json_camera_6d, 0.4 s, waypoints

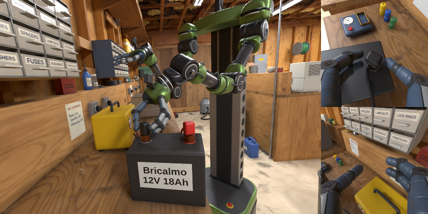R -189 -209 705, -68 44 -59, -71 -21 67, 42, tips 0 -30 145, 12 29 146, -12 29 147. L -42 55 429, -26 83 -50, -88 1 47, 39, tips 0 28 145, 12 -28 147, -12 -28 146. Camera 1194, -7 -98 -19
{"right": {"position": [-0.189, -0.209, 0.705], "rotation": [-0.175, -0.873, -0.456, -0.715, -0.206, 0.669], "gripper": 0.042, "thumb": [0.000, -0.030, 0.145], "index": [0.012, 0.029, 0.146], "middle": [-0.012, 0.029, 0.147]}, "left": {"position": [-0.042, 0.055, 0.429], "rotation": [-0.391, -0.565, -0.727, -0.883, 0.007, 0.470], "gripper": 0.039, "thumb": [0.000, 0.028, 0.145], "index": [0.012, -0.028, 0.147], "middle": [-0.012, -0.028, 0.146]}}

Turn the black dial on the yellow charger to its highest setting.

{"right": {"position": [-0.189, -0.209, 0.706], "rotation": [-0.175, -0.873, -0.456, -0.715, -0.206, 0.669], "gripper": 0.041, "thumb": [0.000, -0.030, 0.145], "index": [0.012, 0.029, 0.146], "middle": [-0.012, 0.029, 0.147]}, "left": {"position": [-0.040, 0.023, 0.433], "rotation": [-0.392, -0.564, -0.727, -0.882, 0.007, 0.470], "gripper": 0.040, "thumb": [0.000, 0.029, 0.146], "index": [0.012, -0.027, 0.147], "middle": [-0.012, -0.027, 0.147]}}
